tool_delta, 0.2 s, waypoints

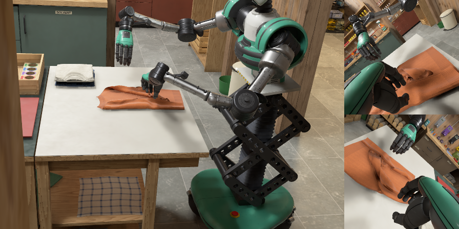R -143 740 1943, -4 100 -5, 12 -5 -99, 31, tips 15 24 125, 21 70 125, 4 70 125, -12 70 122, -27 72 109. L -6 782 1703, -5 96 28, 18 28 -94, 19, tips 15 -33 123, 21 -65 125, 4 -68 125, -13 -66 122, -28 -68 109. Base. Camera 855, 4 46 89, 100 -9 0

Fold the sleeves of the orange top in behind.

R500500500t500500500i500499500m500500500r500499500l500500500 L515472493499500500484t501486496i500509498m500505499r500501500l500501500
